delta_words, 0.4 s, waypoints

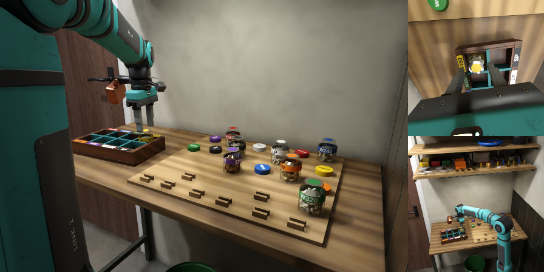R -201 236 837, 0 100 1, -36 1 -93, 52. Camera 331, -1 31 95, 100 2 0

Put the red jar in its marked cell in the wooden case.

R right 80 up 31 away 4 tipnear 1 cw 1
